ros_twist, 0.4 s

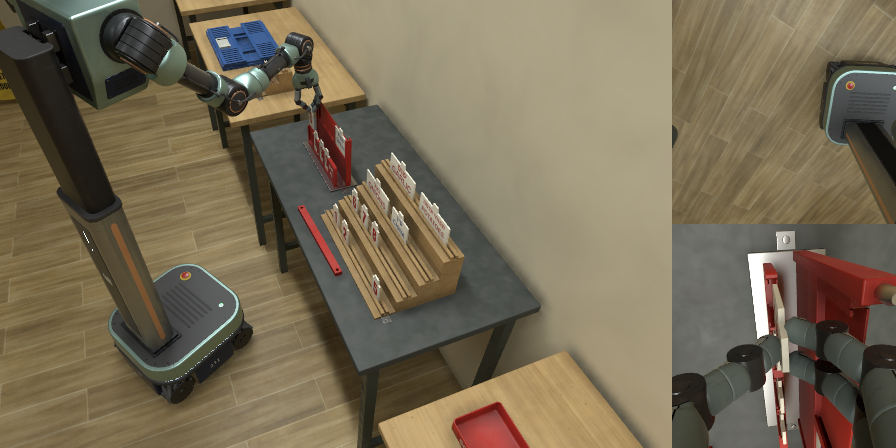R 631 -212 1002, 11 -6 -99, 88 -47 12, 0, tips 0 -9 145, 12 8 146, -12 8 147. L 418 478 1179, 0 0 -100, 0 -100 0, 126, tips 0 75 145, 12 -74 147, -12 -74 147. Base. Camera -477 -1292 1983, 53 46 -71, 65 -76 0

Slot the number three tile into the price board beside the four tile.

right_twist: {linear: {x: 0.004, y: 0.004, z: -0.038}, angular: {x: 0.01, y: 0.00, z: 0.00}}
right_gripper: {position: 0.000}
right_thumb: {thumb_x: 0.000, thumb_y: 0.000, thumb_z: 0.000}
right_index: {index_x: 0.000, index_y: 0.000, index_z: 0.000}
right_middle: {middle_x: 0.000, middle_y: 0.000, middle_z: 0.000}
left_twist: {linear: {x: 0.000, y: 0.000, z: 0.000}, angular: {x: 0.00, y: 0.00, z: 0.00}}
left_gripper: {position: 0.126}
left_thumb: {thumb_x: 0.000, thumb_y: 0.000, thumb_z: 0.000}
left_index: {index_x: 0.000, index_y: 0.000, index_z: 0.000}
left_middle: {middle_x: 0.000, middle_y: 0.000, middle_z: 0.000}
cmd_vel: {linear: {x: 0.000, y: 0.000}, angular: {z: 0.000}}
